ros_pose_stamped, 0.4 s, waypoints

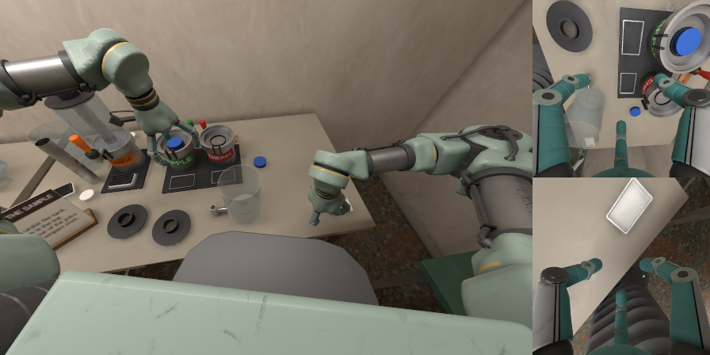R 360 -148 928, 9 -20 -98, -91 -41 0, 61, tips 0 -39 146, 33 19 146, -33 19 146. L 456 316 1070, 8 0 -100, 67 74 6, 100, tips 0 58 147, 50 -29 147, -50 -29 147. Base. Camera 99 8 1446, 58 6 -81, 10 -100 0
right_pose: {position: {x: 0.3602, y: -0.1485, z: 0.9282}, orientation: {x: 0.834, y: -0.541, z: 0.091, w: 0.060}}
right_gripper: {position: 0.0606}
right_thumb: {thumb_x: 0.0000, thumb_y: -0.0390, thumb_z: 0.1457}
right_index: {index_x: 0.0331, index_y: 0.0192, index_z: 0.1456}
right_middle: {middle_x: -0.0325, middle_y: 0.0189, middle_z: 0.1457}
left_pose: {position: {x: 0.4564, y: 0.3159, z: 1.0702}, orientation: {x: 0.362, y: 0.931, z: 0.015, w: 0.038}}
left_gripper: {position: 0.1000}
left_thumb: {thumb_x: 0.0000, thumb_y: 0.0584, thumb_z: 0.1469}
left_index: {index_x: 0.0499, index_y: -0.0287, index_z: 0.1466}
left_middle: {middle_x: -0.0502, middle_y: -0.0291, middle_z: 0.1467}
base: {forward: 0.0000, left: 0.0000, turn_left: 0.000}

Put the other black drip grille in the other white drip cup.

right_pose: {position: {x: 0.3365, y: -0.2117, z: 0.9175}, orientation: {x: 0.736, y: -0.665, z: 0.049, w: 0.117}}
right_gripper: {position: 0.0471}
right_thumb: {thumb_x: 0.0000, thumb_y: -0.0316, thumb_z: 0.1450}
right_index: {index_x: 0.0248, index_y: 0.0141, index_z: 0.1446}
right_middle: {middle_x: -0.0243, middle_y: 0.0145, middle_z: 0.1447}
left_pose: {position: {x: 0.4572, y: 0.3157, z: 1.0730}, orientation: {x: 0.360, y: 0.927, z: 0.038, w: 0.099}}
left_gripper: {position: 0.1003}
left_thumb: {thumb_x: 0.0000, thumb_y: 0.0587, thumb_z: 0.1468}
left_index: {index_x: 0.0499, index_y: -0.0290, index_z: 0.1464}
left_middle: {middle_x: -0.0505, middle_y: -0.0293, middle_z: 0.1467}
base: {forward: 0.0000, left: 0.0002, turn_left: 0.000}
